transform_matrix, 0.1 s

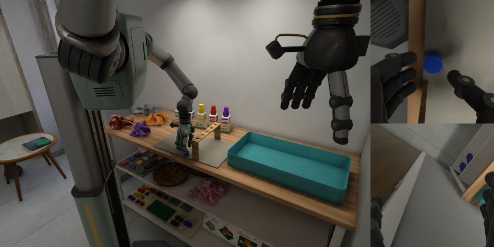R 516 -384 511, 0 0 -100, 0 100 0, 126, tips 0 -75 145, 23 74 147, 0 74 147, -23 74 147. L 267 291 63, 0 -1 -100, 57 82 -1, 40, tips 0 29 145, 23 -28 147, 0 -28 147, -23 -28 147. Base. Camera 289 -753 670, -2 91 -41, 100 0 -5
right matrix: -1.000 0.000 -0.002 0.516 0.000 1.000 0.001 -0.384 0.002 0.001 -1.000 0.511; gripper: 0.126; thumb: 0.000 -0.075 0.145; index: 0.023 0.074 0.147; middle: 0.000 0.074 0.147; ring: -0.023 0.074 0.147
left matrix: -0.824 0.566 -0.002 0.267 0.566 0.824 -0.006 0.291 -0.002 -0.007 -1.000 0.063; gripper: 0.040; thumb: 0.000 0.029 0.145; index: 0.023 -0.028 0.147; middle: 0.000 -0.028 0.147; ring: -0.023 -0.028 0.147
base: 0.000 0.000 0.000

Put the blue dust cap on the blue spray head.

right matrix: -1.000 0.000 -0.001 0.516 0.000 1.000 0.001 -0.384 0.001 0.001 -1.000 0.511
left matrix: -0.824 0.567 -0.002 0.267 0.567 0.824 -0.007 0.293 -0.002 -0.007 -1.000 0.056; middle: 0.000 -0.027 0.147
